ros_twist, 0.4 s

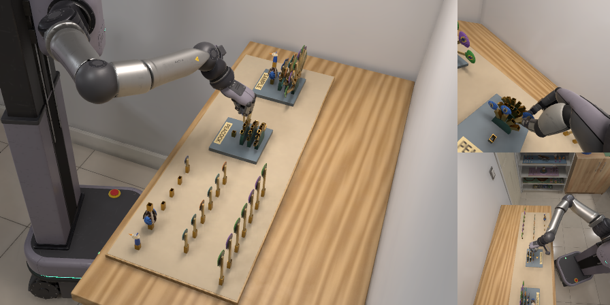R 525 -203 137, 8 21 -97, 92 -39 -1, 0, tips 13 30 104, 14 46 106, 6 38 53, -9 34 50. Base. Camera 447 -1345 1015, 3 74 -67, 100 1 6

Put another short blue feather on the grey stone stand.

twist: {linear: {x: 0.005, y: -0.001, z: -0.016}, angular: {x: 0.00, y: 0.00, z: 0.00}}
gripper: {position: 0.000}
thumb: {thumb_x: 0.000, thumb_y: 0.000, thumb_z: 0.000}
index: {index_x: 0.000, index_y: 0.000, index_z: 0.000}
middle: {middle_x: 0.000, middle_y: 0.000, middle_z: 0.000}
ring: {ring_x: 0.000, ring_y: 0.000, ring_z: 0.000}
cmd_vel: {linear: {x: 0.000, y: 0.000}, angular: {z: 0.000}}
